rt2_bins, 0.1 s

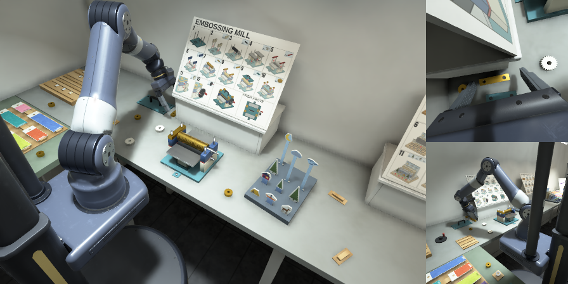R 554 115 46, 5 -48 -87, -99 -12 1, 100. Base. Camera -202 -535 702, 65 38 -66, 54 -84 5

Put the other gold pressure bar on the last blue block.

0 131 128 126 128 127 124 24 128 128 128
